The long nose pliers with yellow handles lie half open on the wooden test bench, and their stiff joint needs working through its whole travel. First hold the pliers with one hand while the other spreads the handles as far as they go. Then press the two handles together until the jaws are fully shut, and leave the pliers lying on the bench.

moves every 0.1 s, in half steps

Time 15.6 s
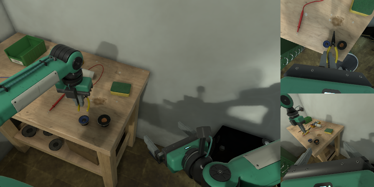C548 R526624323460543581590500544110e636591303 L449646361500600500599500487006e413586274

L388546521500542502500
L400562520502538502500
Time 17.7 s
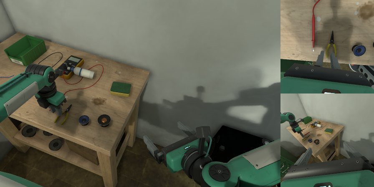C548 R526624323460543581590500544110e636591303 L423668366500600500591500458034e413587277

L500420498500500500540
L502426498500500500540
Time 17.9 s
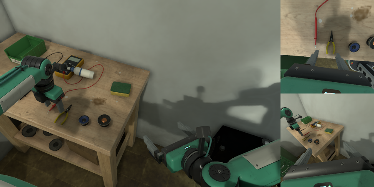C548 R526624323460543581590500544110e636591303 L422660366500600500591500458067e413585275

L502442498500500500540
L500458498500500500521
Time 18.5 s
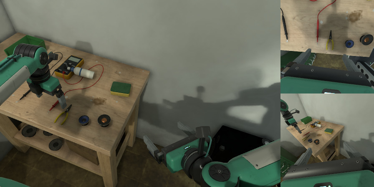C548 R526624323460543581590500544110e636591303 L422650366500600500591500458110e413584274

hold
hold
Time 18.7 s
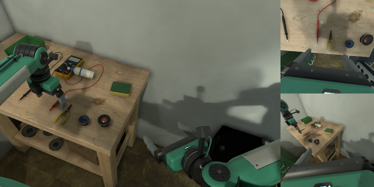C548 R526624323460543581590500544110e636591303 L422650366500600500591500458110e413584274

hold
hold
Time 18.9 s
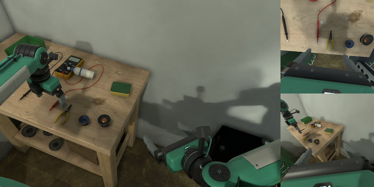C548 R526624323460543581590500544110e636591303 L422650366500600500591500458110e413584274

hold
hold
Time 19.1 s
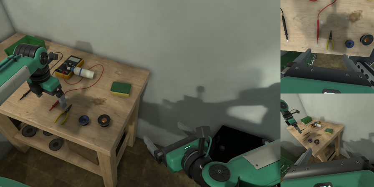C548 R526624323460543581590500544110e636591303 L422650366500600500591500458110e413584274

done
